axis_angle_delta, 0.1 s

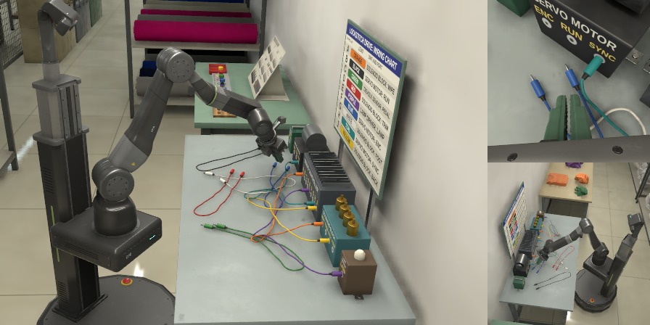R 438 522 64, 15 56 -82, 97 -26 0, 4. Base. Camera 1137 -1179 921, -40 81 -43, 88 47 5

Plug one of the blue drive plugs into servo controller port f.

position: 0.0 0.3 -0.4; rotation: 0.23 0.20 0.95 1.6; gripper: 0.7
